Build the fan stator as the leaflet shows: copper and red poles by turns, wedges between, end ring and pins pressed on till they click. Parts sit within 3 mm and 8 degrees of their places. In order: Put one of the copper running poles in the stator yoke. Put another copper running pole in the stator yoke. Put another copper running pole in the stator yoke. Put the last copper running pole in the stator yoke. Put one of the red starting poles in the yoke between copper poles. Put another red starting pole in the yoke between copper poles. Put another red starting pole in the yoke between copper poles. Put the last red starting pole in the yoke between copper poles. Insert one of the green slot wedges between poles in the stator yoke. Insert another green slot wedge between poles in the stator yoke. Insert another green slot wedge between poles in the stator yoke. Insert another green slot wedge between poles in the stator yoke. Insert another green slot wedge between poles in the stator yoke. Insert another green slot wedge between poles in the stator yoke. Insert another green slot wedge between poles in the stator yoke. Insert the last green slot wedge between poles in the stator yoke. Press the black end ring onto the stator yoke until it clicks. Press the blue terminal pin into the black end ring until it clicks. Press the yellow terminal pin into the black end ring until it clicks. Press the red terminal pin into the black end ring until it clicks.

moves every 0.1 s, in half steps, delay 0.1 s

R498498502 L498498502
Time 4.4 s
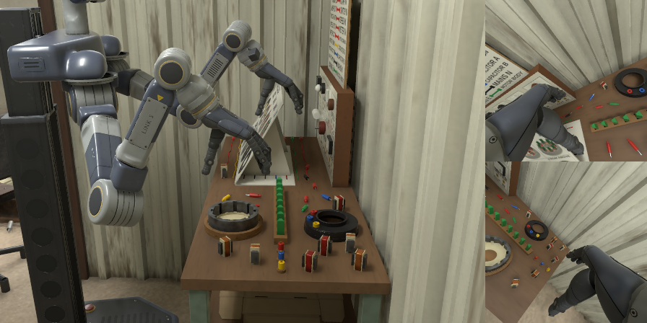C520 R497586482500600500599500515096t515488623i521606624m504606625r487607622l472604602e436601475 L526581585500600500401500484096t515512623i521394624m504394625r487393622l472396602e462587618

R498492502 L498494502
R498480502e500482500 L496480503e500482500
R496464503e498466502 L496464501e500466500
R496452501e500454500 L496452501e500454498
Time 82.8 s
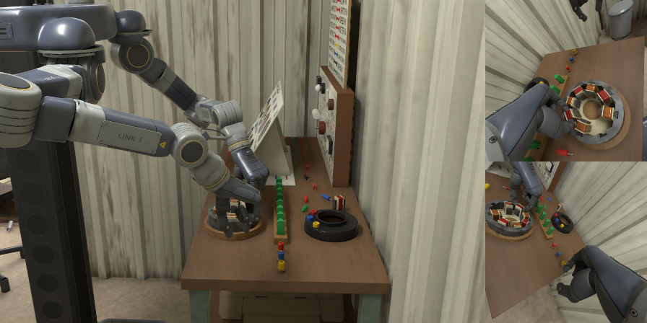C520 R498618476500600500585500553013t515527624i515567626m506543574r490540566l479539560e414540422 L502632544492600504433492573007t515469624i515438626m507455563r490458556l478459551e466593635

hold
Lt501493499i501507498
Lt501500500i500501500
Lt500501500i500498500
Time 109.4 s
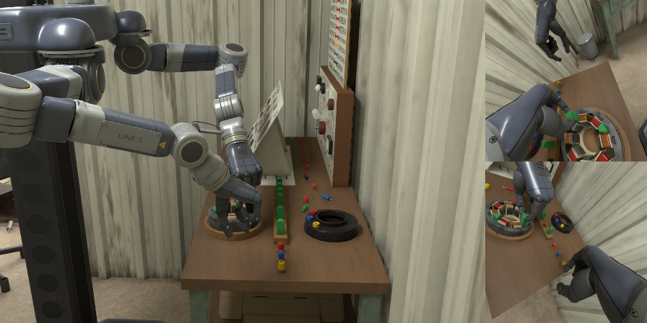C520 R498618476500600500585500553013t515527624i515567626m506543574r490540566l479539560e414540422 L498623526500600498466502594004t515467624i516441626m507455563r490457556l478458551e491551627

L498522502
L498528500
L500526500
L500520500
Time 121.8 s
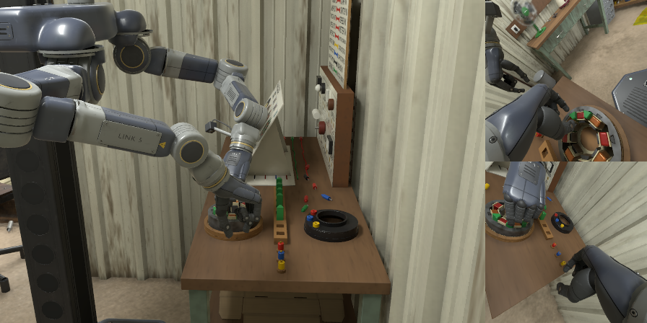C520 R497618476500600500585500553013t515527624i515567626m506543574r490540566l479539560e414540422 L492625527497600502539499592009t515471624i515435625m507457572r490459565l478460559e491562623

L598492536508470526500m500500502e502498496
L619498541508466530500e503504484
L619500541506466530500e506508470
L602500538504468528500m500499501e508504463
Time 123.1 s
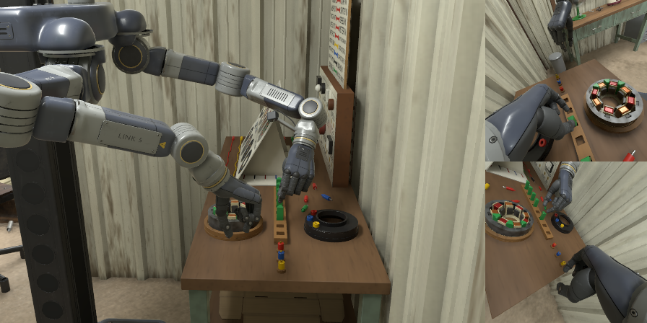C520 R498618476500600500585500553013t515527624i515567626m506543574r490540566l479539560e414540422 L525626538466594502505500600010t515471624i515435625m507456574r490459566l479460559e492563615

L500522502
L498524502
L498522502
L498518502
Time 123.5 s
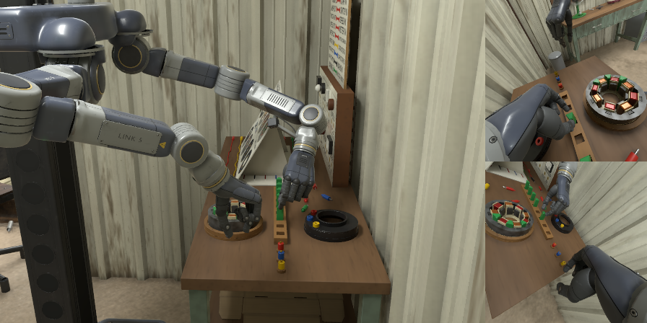C520 R498618476500600500585500553013t515527624i515567626m506543574r490540566l479539560e414540422 L525632538466594502505500600010t515471624i515435625m507456574r490459566l479460559e491567614

L498508502
hold
hold
Lt500496500i501505500
hold
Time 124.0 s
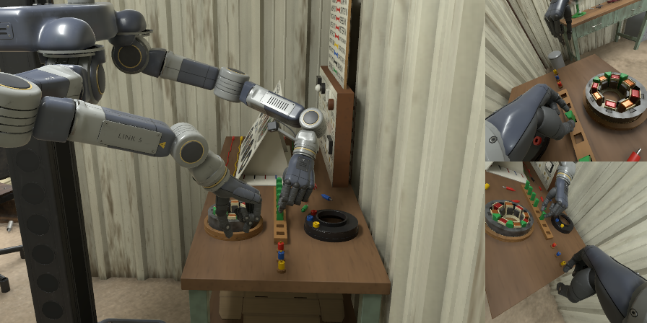C520 R498618476500600500585500553013t515527624i515567626m506543574r490540566l479539560e414540422 L525633538466594502505500600008t515470624i515436626m507456574r490459566l479460559e491567613

Li501505500
Lt500497500i501506500
Lt500498500i500504499
Lt501494498i501507497m500500497r500500498l500500498
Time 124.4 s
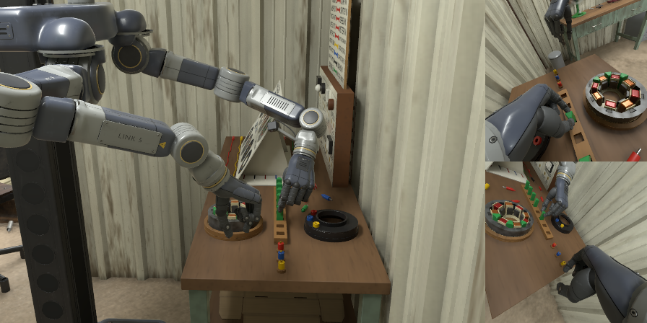C520 R498618476500600500585500553013t515527624i515567626m506543574r490540566l479539560e414540422 L525633538466594502505500600004t515468625i516441626m507456574r490459566l479460559e491567613

Lt501492497i501507496r500500497
Lt501490497i501509497m500500497l501500497
Li501508498m500500497r500500497
Lm500500497r500500497l501499498
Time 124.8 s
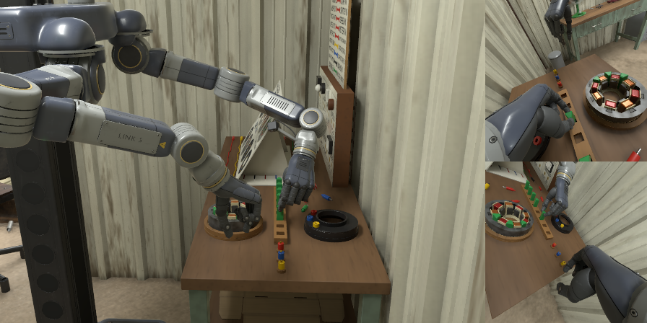C520 R498618476500600500585500553013t515527624i515567626m506543574r490540566l479539560e414540422 L525633538466594502505500600003t515467624i516441625m507456571r490459562l479460556e491567613

L498490502i501509498m500500497l500500498
L496474502m500500497r500500497l500500498
L494452502500486500500
L488428505500466500500m500500497r500499497l500499498e494464570
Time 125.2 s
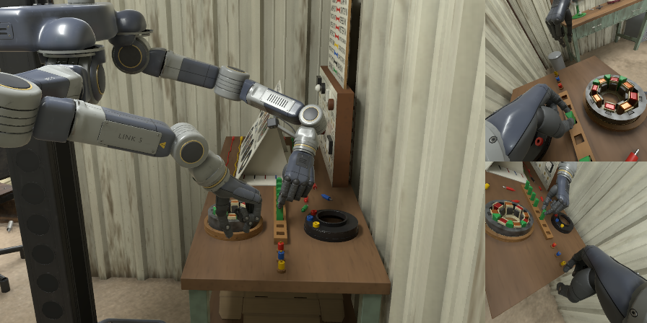C520 R498618475500600500585500553013t515527624i515567626m506543574r490540566l479539560e414540422 L525629538466594501504500600003t515467624i516441626m507456567r490460560l479460554e491566614

L479426509500444500500e484456597
L471442510500426500500m500500497r500499498l500499498e474452602
L468464508500426500500e475436584
L472482506498440500500e487432547
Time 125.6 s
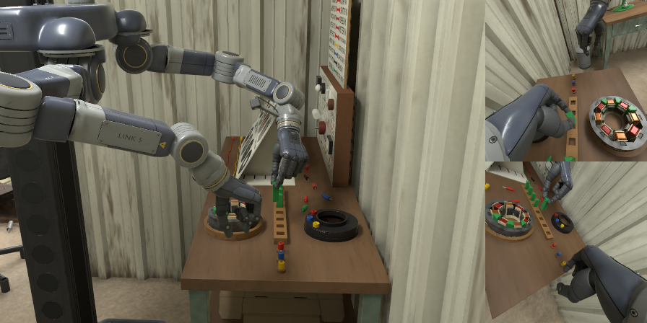C520 R497618476500600500585500553013t515527624i515567626m506543574r490540566l479539560e414540422 L521616539469594487460499592003t515467624i516441626m507456564r490459557l478459552e488557633

L478496503498452502500m500499499r499499499l500499499e495434520
L482500501498458502500
L482498503498460500500
L480498503500462500500e503436488
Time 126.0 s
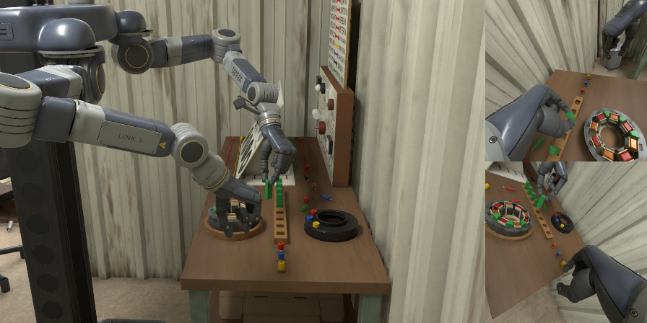C520 R498618476500600500585500553013t515527624i515567626m506543574r490540566l479539560e414540422 L516615540477594476428500569004t515467624i516441626m507455563r490458556l478458551e486537639

L480498503500464502500e500482498
L482500503500464502500e497534510
L486500503498464500500e495554514
L486498503498462498500
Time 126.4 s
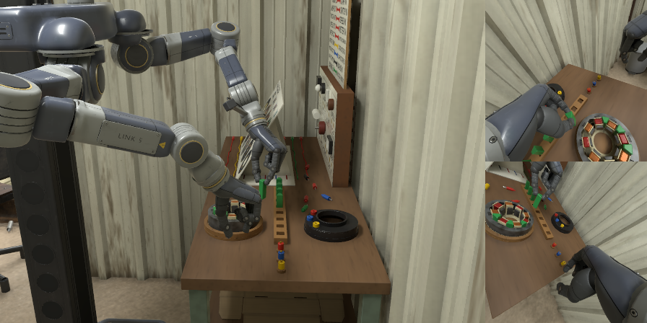C520 R498618476500600500585500553013t515527624i515567626m506543574r490540566l479539560e414540422 L513615540483594470412499548004t515467624i516441626m507455563r490458556l478458551e485540641

L476500503500444500500
L468500504502422500500e514580465
L466498504500414498500e524572430
L466502502500418498500e527564414
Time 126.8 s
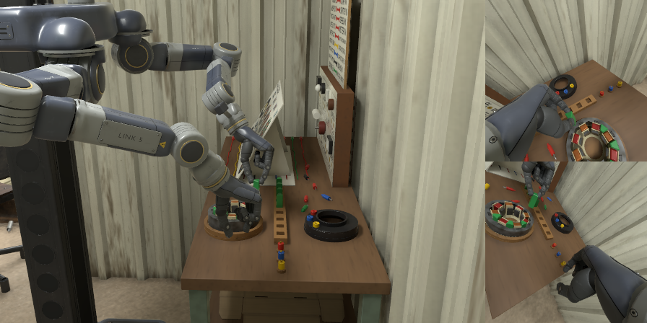C520 R497618476500600500585500553013t515527624i515567626m506543574r490540566l479539560e414540422 L508615540501594465400500498004t515467624i516441626m507455563r490458556l478458551e487556635

L474514502500440500500e520548425
L484522501502464500500
L492516502502484500500
L494506504
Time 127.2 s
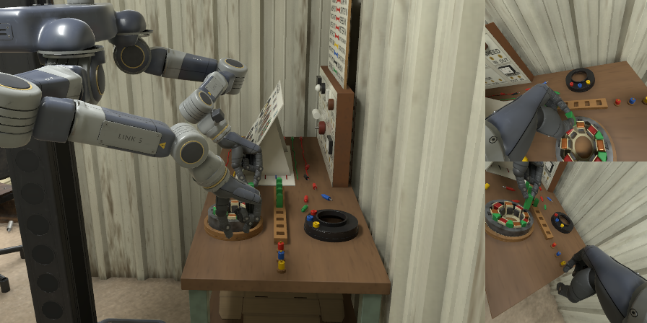C520 R498618475500600500585500553013t515527624i515567626m506543574r490540566l479539560e414540422 L505618540512594467406500467004t515467624i516441626m507455563r490458556l478458551e490563624

hold
L498500502502500500500
hold
hold
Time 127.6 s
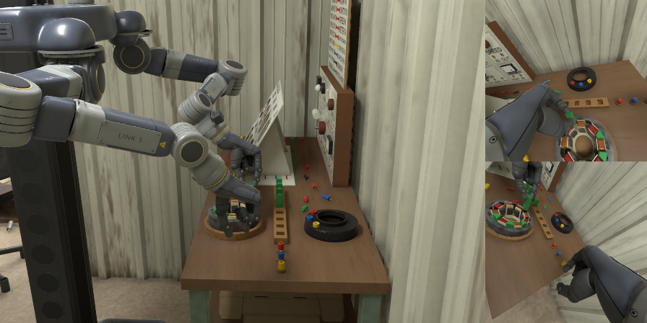C520 R497618476500600500585500553013t515527624i515567626m506543574r490540566l479539560e414540422 L505618541512594468406500467004t515467624i516441626m507455563r490458556l478458551e490564623

hold
hold
L498504502500494496500
L498510500500488492500
L498510500
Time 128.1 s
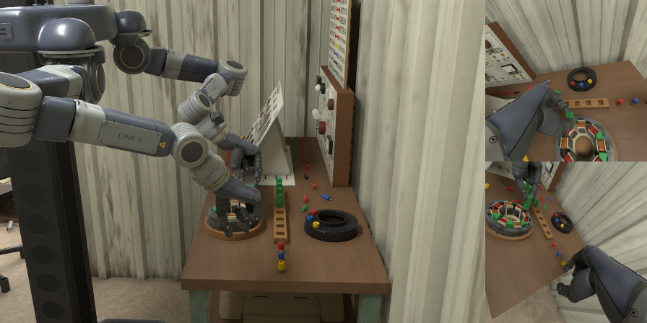C520 R498618476500600500585500553013t515527624i515567626m506543574r490540566l479539560e414540422 L505619541514594468407502464004t515467624i516441626m507455563r490458556l478458551e490565621

L496508500500498496500
L494508502
L494510500500500500500
L496512500
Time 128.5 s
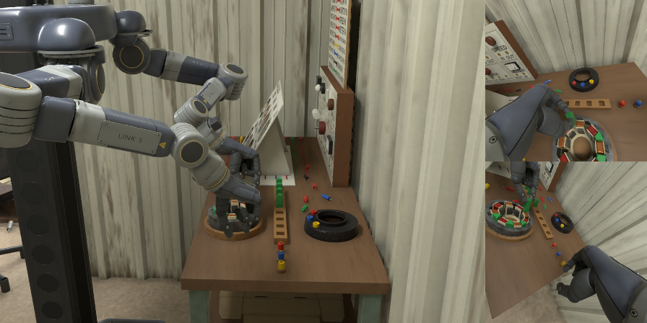C520 R498618476500600500585500553013t515527624i515567626m506543574r490540566l479539560e414540422 L504621540517593469408505462004t515467624i516441626m507455563r490458556l478458551e490566620

L496512500
L498508502t500492498r500499500
hold
hold
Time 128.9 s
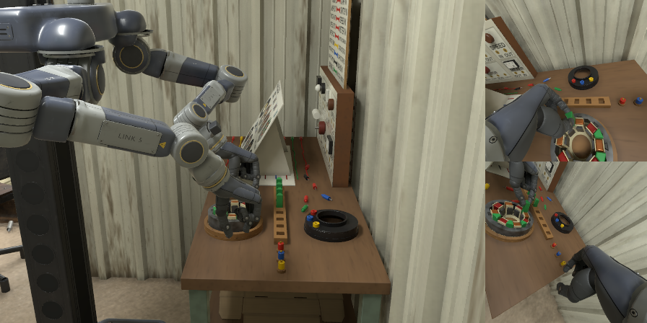C520 R498618476500600500585500553013t515527624i515567626m506543574r490540566l479539560e414540422 L504623540517593469408504462004t515467624i516441626m507455563r490457556l478458551e490568620

hold
L498510502e500498498
L498520502e500500498
L500526502
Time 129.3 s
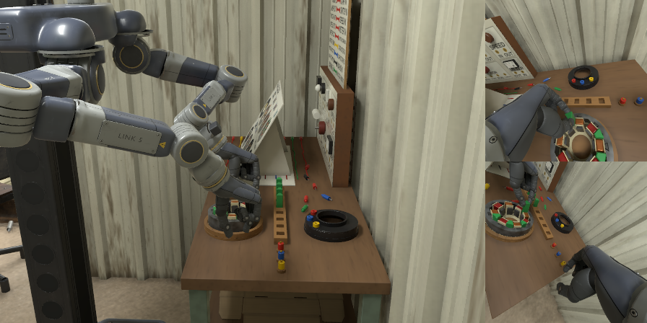C520 R497618476500600500585500553013t515527624i515567626m506543574r490540566l479539560e414540422 L504625540517594469408504462004t515467624i516441626m507455563r490457556l478458551e490568620

L500526502
L500520502
L498514502
L498506502
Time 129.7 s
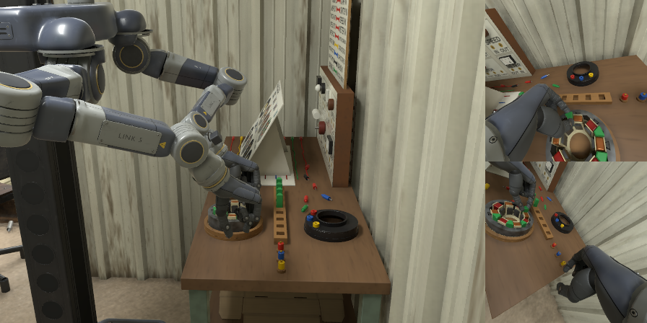C520 R498618476500600500585500553013t515527624i515567626m506543574r490540566l479539560e414540422 L504630540517593469408504462004t515467624i516442626m507455563r490457556l478458551e489570620

hold
hold
Lt501496499i501505498
Lt500499500i500500501
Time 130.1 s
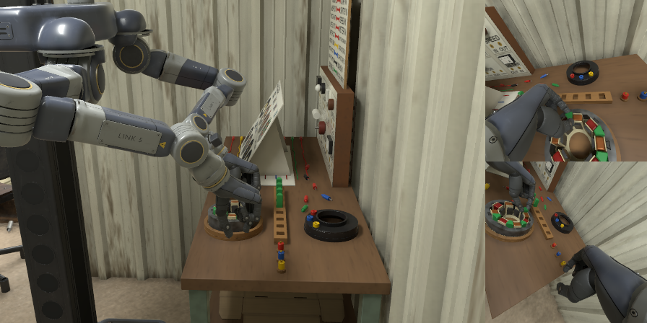C520 R498618476500600500585500553013t515527624i515567626m506543574r490540566l479539560e414540422 L504631540517593469408504462004t515467624i516442626m507455563r490457556l478458551e489570620

Lt500502500i500498500
Lt500503500i500497500
Lt500504500i500497499
Lt500504500i499496500
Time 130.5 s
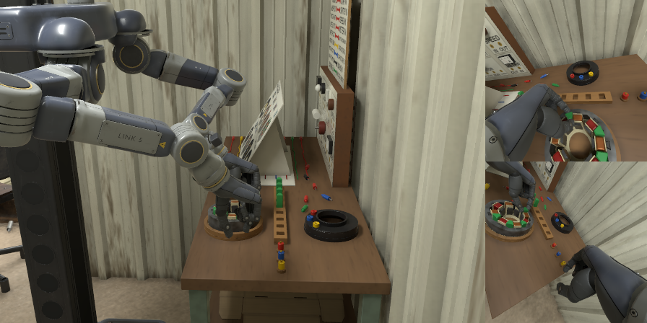C520 R498618476500600500585500553013t515527624i515567626m506543574r490540566l479539560e414540422 L504630540517593469408504462008t515470624i516439626m507455563r490457556l478458551e489570620

L498500502t500501500i499496500m500502503r500502503l500502503
Lm500501503r500503504l500501503
Li500499499m499501507r500502506l501502506
Lm499500504l501500504
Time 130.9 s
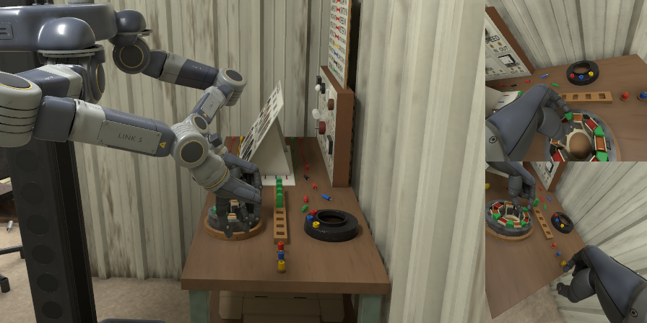C520 R498618476500600500585500553013t515527624i515567626m506543574r490540566l479539560e414540422 L504631540517593469408504462011t514471624i515435626m507456566r490460559l478459553e489570620

Ll500500503
Lm500500502r500500502l500500502
L498490502r500500502
L500474504m500500502r500500502
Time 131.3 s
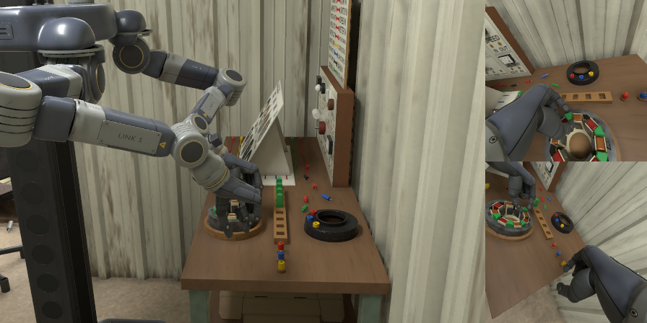C520 R498618476500600500585500553013t515527624i515567626m506543574r490540566l479539560e414540422 L504631540517593469408504462011t515471624i515435625m506456569r490460563l478460557e489570620

L511466517506506502500m500500502r500500502l501500501
L528470538512518505500m500500502e503450546
L548480563521528509500m500500502l500501501e498426570
L565490584531538512500m500500502l500501501e489414579
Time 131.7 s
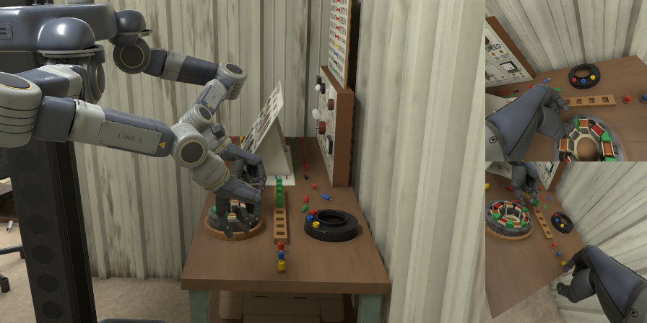C520 R497618475500600500585500553013t515527624i515567626m506543574r490540566l479539560e414540422 L507625544514595472405504468010t515471624i515435625m506457572r490460565l479460559e489564625

L572496592533542510500e480414573
L567496588530540506500
L550500567524530505500
L526506539514518503500
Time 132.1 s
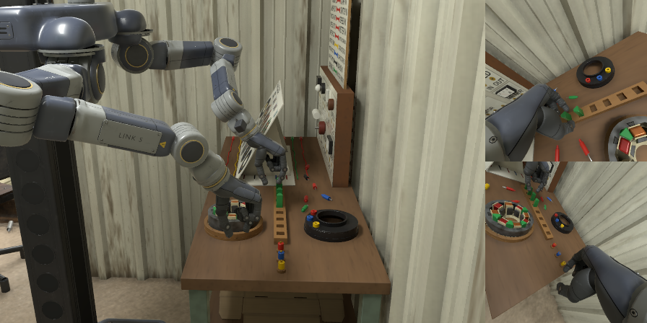C520 R498618476500600500585500553013t515527624i515567626m506543574r490540566l479539560e414540422 L522624563502600493400501497010t515471624i515435625m506457574r490460566l478461560e486547640

L509508516506508500500
hold
hold
hold
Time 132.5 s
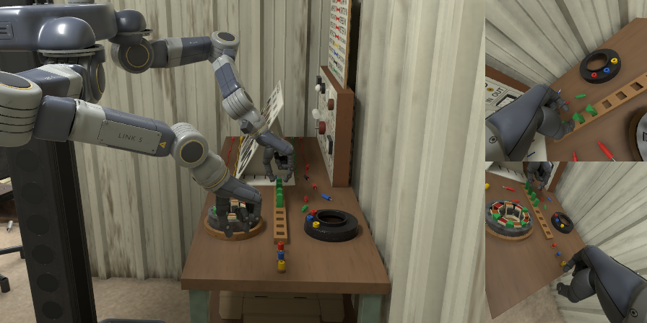C520 R498618476500600500585500553013t515527624i515567626m506543574r490540566l479539560e414540422 L525625569500600499400500505010t515471624i515435625m506457574r490460566l478461560e484544642

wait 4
L500500500
hold
L498500500
hold
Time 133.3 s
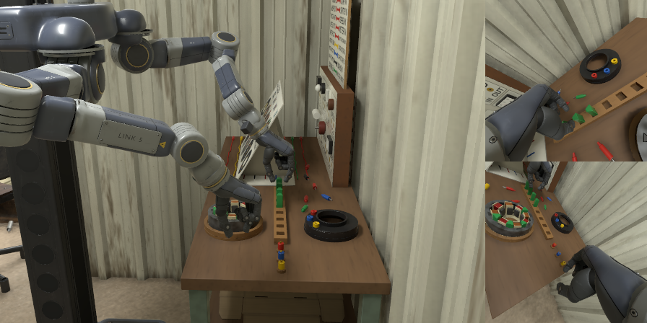C520 R498618476500600500585500553013t515527624i515567626m506543574r490540566l479539560e414540422 L525626568500600499400500505010t515471624i515435625m506457574r490460566l478461560e485544642

hold
L498508502502500500500t501502500i500498500
L498516502
L498522502
L498524502t500501500e504512492
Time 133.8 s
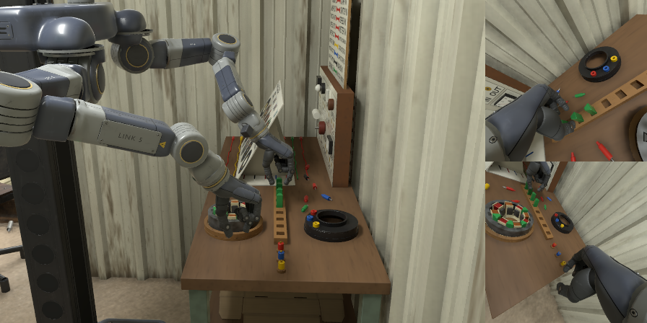C520 R498618476500600500585500553013t515527624i515567626m506543574r490540566l479539560e414540422 L525628568500600500400500505013t515473624i515433625m506457574r490460566l478461560e485546642

L498522500
L498516500
L498508500
hold
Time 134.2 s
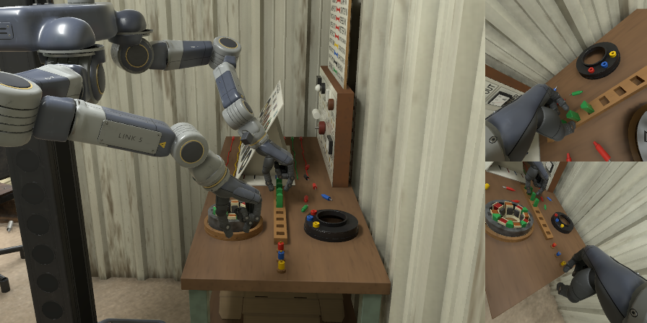C520 R498618476500600500585500553013t515527624i515567626m506543574r490540566l479539560e414540422 L525632568500600500400500505013t515473624i515433625m506457574r490460566l478461560e485548641

hold
Lt500496500i500503500
Lt500495500i500504500
hold
L498500502t500496500i500504500
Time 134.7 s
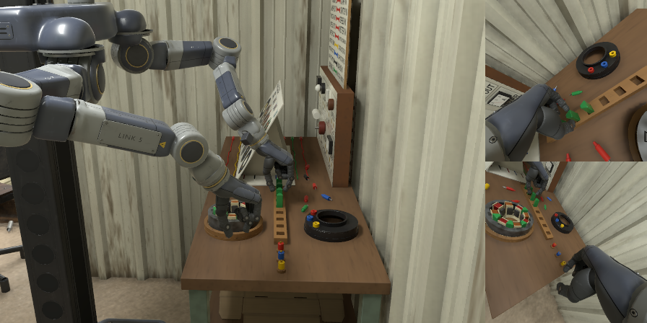C520 R498618476500600500585500553013t515527624i515567626m506543574r490540566l479539560e414540422 L525632568500600500400500505008t515469624i515436625m506457574r490460566l478461560e485549641

Lt500496500i500504500
Li500504500
Lt499496500i500504500
Lt499496500
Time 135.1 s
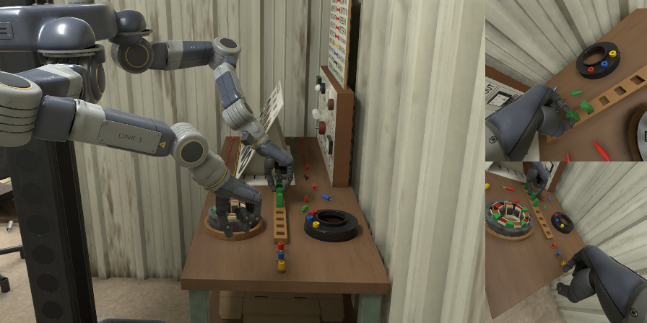C520 R498618476500600500585500553013t515527624i515567626m506543574r490540566l479539560e414540422 L525633568500600500400500505003t515466624i515439625m506457574r490460566l478461560e485549641

Lt500498499i500503499
Lt501497498i501504498m500500498r500500498l501499498
Lt501495498i501506498m500500497r500500497l501500497
Li501505499m500500497
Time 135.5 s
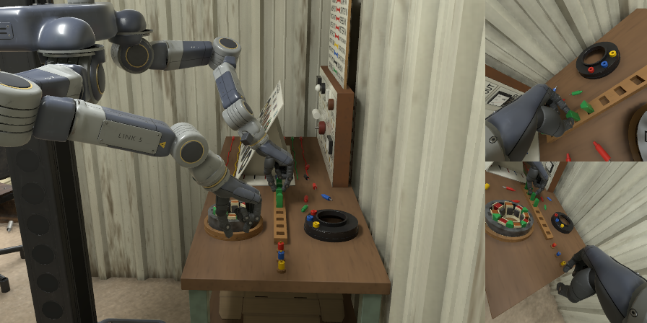C520 R498618476500600500585500553013t515527624i515567626m506543574r490540566l479539560e414540422 L525633568500600500400500505001t515465624i516441625m506457572r490460564l479461558e485549641

Lm500500497r500500497l500500498
Lm500500497r500499498l500499498
hold
hold
L498496502
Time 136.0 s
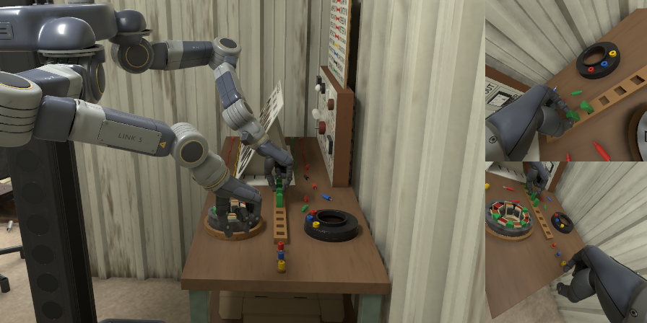C520 R498618476500600500585500553013t515527624i515567626m506543574r490540566l479539560e414540422 L525633568500600500400500505001t515465624i516441625m506456569r490459561l479460555e485549641

L498480500500502500500
L496460500500506500500
L488436495500524500500
L477420489500546500500e480420529
